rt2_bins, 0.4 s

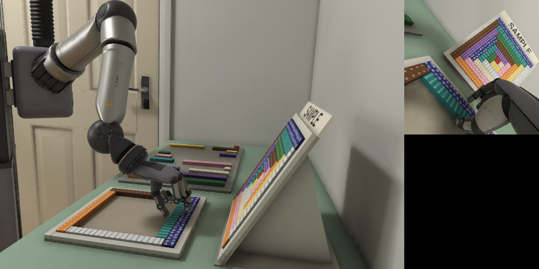R 253 -613 30, 21 -17 -96, 74 -61 27, 17, tips 12 19 104, 13 61 105, 5 36 62, -8 34 55. Base. Camera 18 -1164 302, 46 87 -19, 89 -46 3

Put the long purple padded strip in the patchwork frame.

0 145 151 138 128 137 173 197 128 128 129 128 128 128 128 128 128 128 128 128 128 128 128
